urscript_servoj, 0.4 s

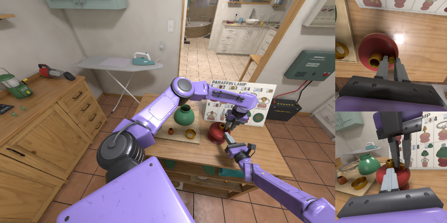R joints 92 -9 32 66 127 -53 22, 582 188 110, 40 91 -8, 91 -40 0, 0. L joints 99 26 62 62 -45 -87 -83, 633 212 119, 0 0 -100, 66 -75 0, 20. Torso joints 830. Base. Head 57 46. Camera 94 67 688, 38 58 -72, 83 -55 0
servoj([1.6009, -0.1651, 0.5645, 1.1449, 2.2196, -0.9260, 0.3853]) # right
rq_move(255) # right
servoj([1.7323, 0.4602, 1.0738, 1.0751, -0.7867, -1.5130, -1.4497]) # left
rq_move(199) # left
set_torso([0.830])
set_base([0.000, 0.000, 0.0000])
set_head([0.9881, 0.8007])

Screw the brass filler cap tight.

servoj([1.6002, -0.1669, 0.5610, 1.1426, 2.2168, -0.9207, 0.3887]) # right
rq_move(254) # right
servoj([1.7331, 0.4639, 1.0690, 1.0857, -0.7903, -1.5054, -1.4386]) # left
rq_move(159) # left
set_base([0.000, 0.000, -0.0001])
